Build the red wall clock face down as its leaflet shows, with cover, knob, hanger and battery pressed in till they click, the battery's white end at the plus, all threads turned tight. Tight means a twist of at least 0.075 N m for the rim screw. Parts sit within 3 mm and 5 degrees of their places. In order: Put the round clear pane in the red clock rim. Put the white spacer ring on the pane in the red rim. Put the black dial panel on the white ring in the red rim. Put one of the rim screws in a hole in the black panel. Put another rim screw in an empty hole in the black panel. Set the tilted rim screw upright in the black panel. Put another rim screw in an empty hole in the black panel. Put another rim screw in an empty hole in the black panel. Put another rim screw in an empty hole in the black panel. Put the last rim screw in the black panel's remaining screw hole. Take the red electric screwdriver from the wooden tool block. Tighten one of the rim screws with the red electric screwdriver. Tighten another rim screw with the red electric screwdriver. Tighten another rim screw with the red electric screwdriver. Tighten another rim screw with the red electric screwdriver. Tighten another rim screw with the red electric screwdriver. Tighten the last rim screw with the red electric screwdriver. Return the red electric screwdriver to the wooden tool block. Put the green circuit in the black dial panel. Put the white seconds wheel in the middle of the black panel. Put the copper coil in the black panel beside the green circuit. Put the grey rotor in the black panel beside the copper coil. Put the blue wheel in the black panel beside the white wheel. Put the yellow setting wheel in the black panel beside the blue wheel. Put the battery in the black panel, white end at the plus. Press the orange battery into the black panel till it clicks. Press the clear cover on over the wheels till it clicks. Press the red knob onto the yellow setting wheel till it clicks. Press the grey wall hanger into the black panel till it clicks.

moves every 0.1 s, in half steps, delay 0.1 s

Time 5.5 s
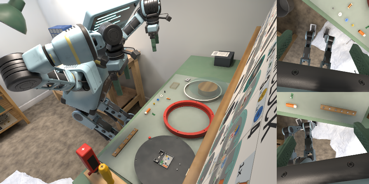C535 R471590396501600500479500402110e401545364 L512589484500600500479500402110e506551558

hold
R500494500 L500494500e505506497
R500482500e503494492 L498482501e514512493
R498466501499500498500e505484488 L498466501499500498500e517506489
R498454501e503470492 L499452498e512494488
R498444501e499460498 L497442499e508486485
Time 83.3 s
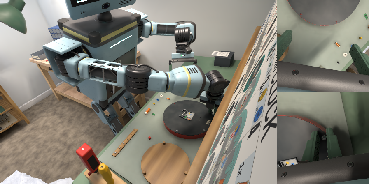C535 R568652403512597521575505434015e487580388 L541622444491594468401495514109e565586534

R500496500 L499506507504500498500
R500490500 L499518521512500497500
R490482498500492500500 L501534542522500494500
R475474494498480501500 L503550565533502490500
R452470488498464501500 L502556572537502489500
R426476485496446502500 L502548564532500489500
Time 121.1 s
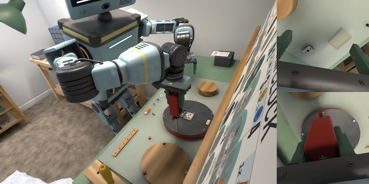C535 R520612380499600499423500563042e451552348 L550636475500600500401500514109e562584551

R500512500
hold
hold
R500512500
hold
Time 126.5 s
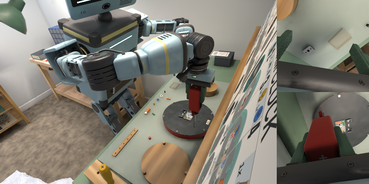C535 R542607378498600499421499561042e468552360 L550636475500600500401500514109e562584551

R529504495499504498500
R512500497
hold
hold
hold
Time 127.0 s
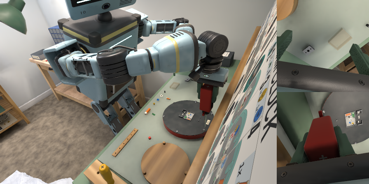C535 R550608377499600499423500563042e474554366 L550636475500600500401500514109e562584551

R498504501
R498508501
R499514503
R497518504
R497518504e503500501
R501516502
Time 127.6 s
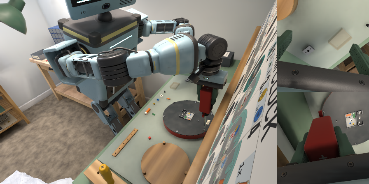C535 R549611378499600499423500563042e474555366 L550636475500600500401500514109e562584551

R501512502
R500514500
hold
hold
R500516500
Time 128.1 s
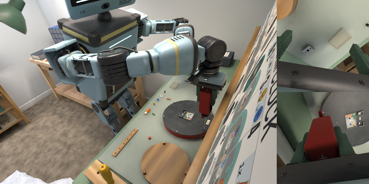C535 R549612378499600499423500563042e474555366 L550636475500600500401500514109e562583551

hold
hold
hold
hold
hold
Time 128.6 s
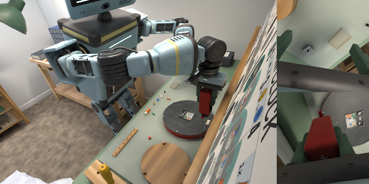C535 R549612378499600498423500563042e474555366 L550636475500600500401500514109e562583551

hold
R500516500
hold
hold
hold
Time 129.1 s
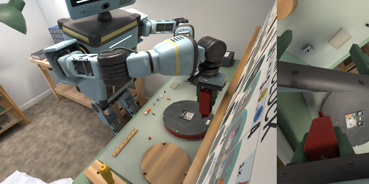C535 R549613378499600498423500563042e474555366 L550636475500600500401500514109e562583551

hold
hold
hold
R500514500
hold
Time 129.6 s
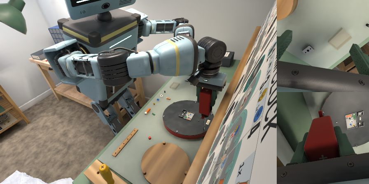C535 R549613378499600498423500563042e474555366 L550636475500600500401500514109e562583551

hold
hold
hold
R500514500
hold
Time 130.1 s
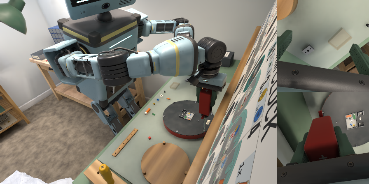C535 R549613378499600498423500563042e474555366 L550636475500600500401500514109e562583551

hold
hold
hold
hold
hold
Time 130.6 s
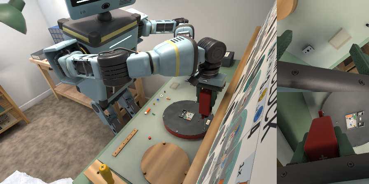C535 R549613378499600498423500563042e474555366 L550636475500600500401500514109e562583551

hold
hold
R500512500
hold
hold
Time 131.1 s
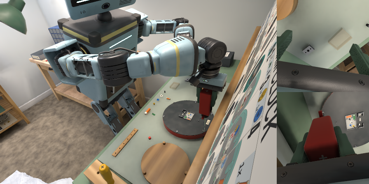C535 R549613378499600499421500562042e474556366 L550636475500600500401500514109e562583551

hold
hold
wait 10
R500512500500500500500
R500512500500496500500
R502512499501492502500
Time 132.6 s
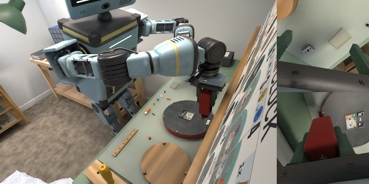C535 R549613378499600498422500562042e474555366 L550636475500600500401500514109e562583551

R502512499501488502500
R500510500500488500500
R500508500502490499500
R500502500502492499500
R501496502500494500500
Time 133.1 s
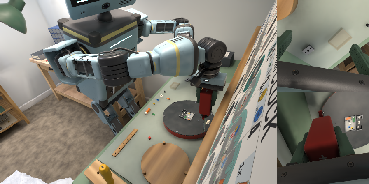C535 R550613378499600498417500555042e474556366 L550636475500600500401500514109e562583551

R504486507500496500500
R510476515
R521474534499504498500
R532480551498508496500
R545484569497512495500
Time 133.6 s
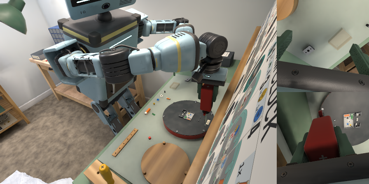C535 R552609381499600498416500554042e476554369 L550636475500600500401500514109e562583551

R551490577497514495500
R548496575498512496500
R539502561498508496500
R524504540498506496500
R512504521
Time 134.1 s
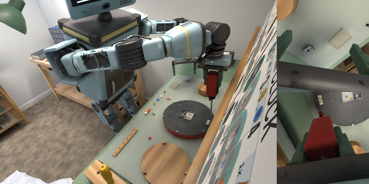C535 R563608400502600496422504562042e487554386 L550636475500600500401500514109e562583551

hold
R501500502
hold
hold
hold
R498502501
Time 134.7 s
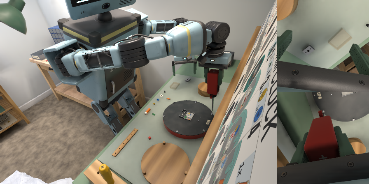C535 R565608403503600496423505563042e488555389 L550636475500600500401500514109e562583551

R498508501
R500514500
R500518500
R498518501
R500514500
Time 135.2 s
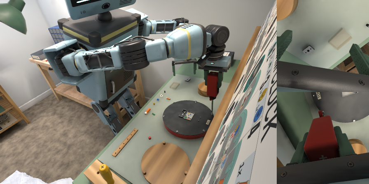C535 R565612403503600496423505563042e488557388 L550636475500600500401500514109e562583551

R500512500500500500500
R500514500
hold
R502514499
hold
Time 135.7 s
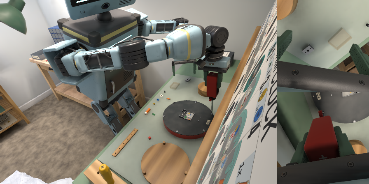C535 R565612403503600495423505563042e488557389 L550636475500600500401500514109e562583551

hold
hold
R500514500
hold
R502514499
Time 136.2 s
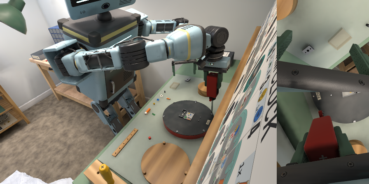C535 R565612403503600495423505563042e488557389 L550636475500600500401500514109e562583551

hold
hold
R500514500
hold
hold
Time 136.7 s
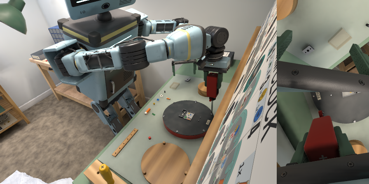C535 R565613403503600495423505563042e488557389 L550636475500600500401500514109e562583551

hold
R502512499
hold
hold
R500512500
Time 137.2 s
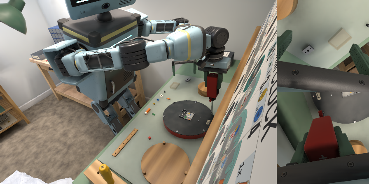C535 R565613403503600495423505563042e488557389 L550636475500600500401500514109e562583551

hold
hold
R502512499
hold
R500512500
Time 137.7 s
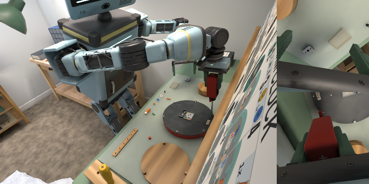C535 R565613403503600495423505563042e488557389 L550636475500600500401500514109e562583551

hold
hold
R502512499
hold
hold
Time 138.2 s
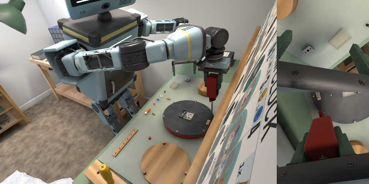C535 R565613403503600495423505563042e488557389 L550636475500600500401500514109e562583551

hold
R499512498
hold
hold
hold
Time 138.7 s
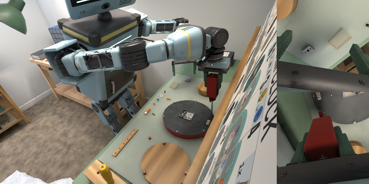C535 R565613403503600495422505562042e488557389 L550636475500600500401500514109e562583551

hold
hold
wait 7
R502512499500500500500
R500512500500494500500
R500512500501490502500
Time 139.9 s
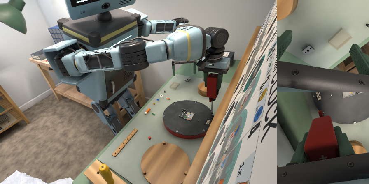C535 R565613403503600495421505562042e488557389 L550636475500600500401500514109e562583551

R500510500501488502500
R500508500501488502500
R500504500500490500500
R498500501500492500500
R497492504
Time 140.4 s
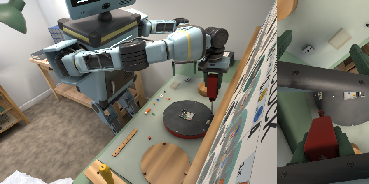C535 R565613403503600495416506554042e488557388 L550636475500600500401500514109e562583551

R495482509501498502500
R489474528504502503500
R483474546504506503500
R473480569502510504500
R467488583502514504500
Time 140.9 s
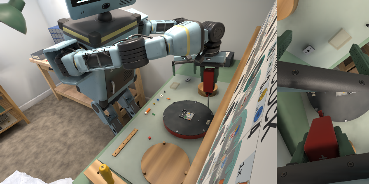C535 R561608413501600497417503556042e488554389 L550636475500600500401500514109e562583551

R467496583504514503500
R472500570504510503500
R481502547502506504500
R490502525501504502500
R496502511
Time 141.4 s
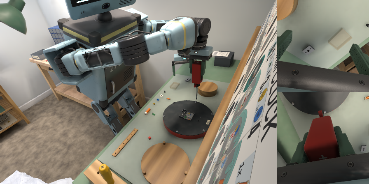C535 R555608428499600498422500563042e488552391 L550636475500600500401500514109e562583551

hold
hold
hold
R500504500
R500510500
R500514500
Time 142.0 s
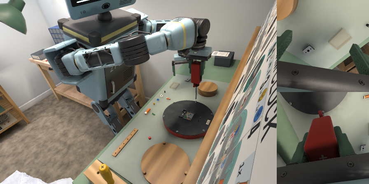C535 R555609429499600498423500563042e488553391 L550636475500600500401500514109e562583551

R500516500
R500516500
R500516500
R500512500
R500514500
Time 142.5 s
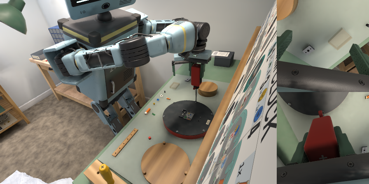C535 R555612429499600498423500563042e489555391 L550636475500600500401500514109e562583551

hold
hold
R500514500
hold
R500514500
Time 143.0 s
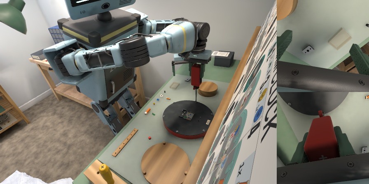C535 R555612429499600498423500563042e489555391 L550636475500600500401500514109e562583551

hold
R500514500
hold
R500514500
hold
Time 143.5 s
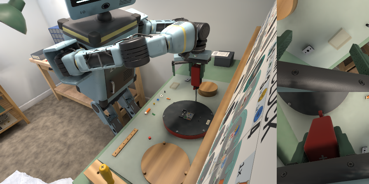C535 R555613429499600498423500563042e489555391 L550636475500600500401500514109e562583551

R500514500
hold
hold
R500514500
hold
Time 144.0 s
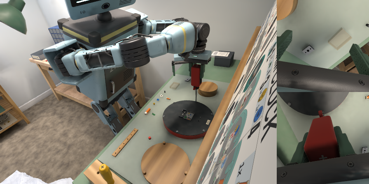C535 R555613429499600498423500563042e489555391 L550636475500600500401500514109e562583551

hold
hold
hold
hold
hold
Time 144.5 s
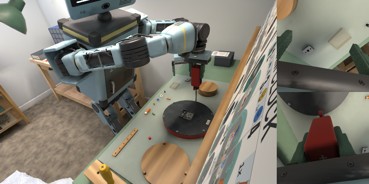C535 R555613429499600498423500563042e489555391 L550636475500600500401500514109e562583551

R500512500
hold
R500514500
hold
hold
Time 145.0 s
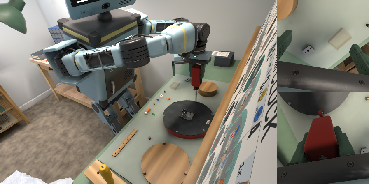C535 R555613429499600498421500562042e489555391 L550636475500600500401500514109e562583551

hold
hold
hold
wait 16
R499514498500500500500
R500514500500496500500
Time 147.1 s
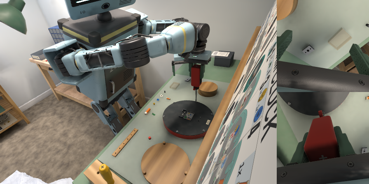C535 R555613429499600498422500563042e489555391 L550636475500600500401500514109e562583551

R500514500501492502500
R500514500501488502500
R500510500501486502500
R500506500500488500500
R498500501500492500500
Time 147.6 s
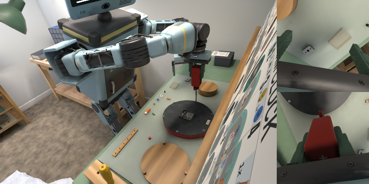C535 R555613429499600498417500556042e489555391 L550636475500600500401500514109e562583551

R496492500502494499500
R491482500
R470474503501502502500
R447474506501508502500e478468464
R421480507501510502500e467468447
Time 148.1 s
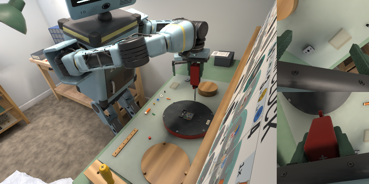C535 R550609429499600498416500554042e486551386 L550636475500600500401500514109e562583551

R404488509501512502500
R405496511501514502500
R418500509501512502500
R443502506500508500500
R469504504
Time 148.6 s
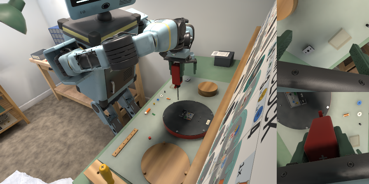C535 R529608431499600499421500562042e479547375 L550636475500600500401500514109e562583551

R487502502501502502500
hold
hold
hold
R501504502
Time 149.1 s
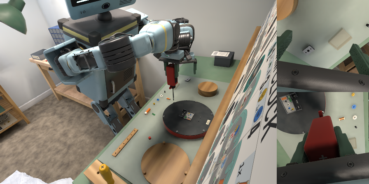C535 R525608431498600499423499564042e477547373 L550636475500600500401500514109e562583551

R503510501
R503516501
R503516501
R502516499
R500516500
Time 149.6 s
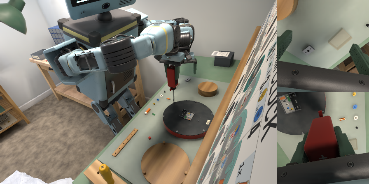C535 R526611432498600499423499564042e478549373 L550636475500600500401500514109e562583551

R500514500
R500514500
R500516500
hold
hold
